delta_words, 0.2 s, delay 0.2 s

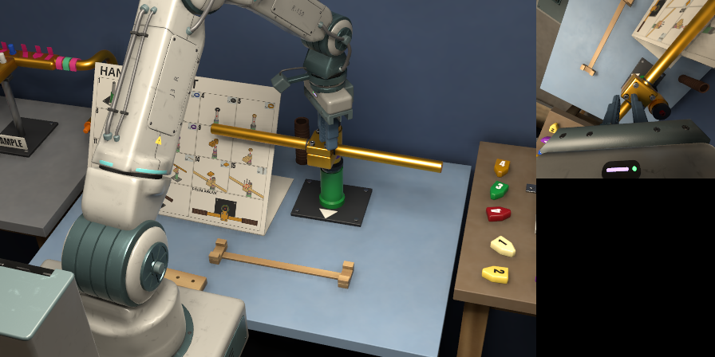R 60 853 1168, 0 100 0, -36 0 93, 19. Base. Camera 1860, -4 63 78, 100 6 0

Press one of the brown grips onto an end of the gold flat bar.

R up 11 B500500500
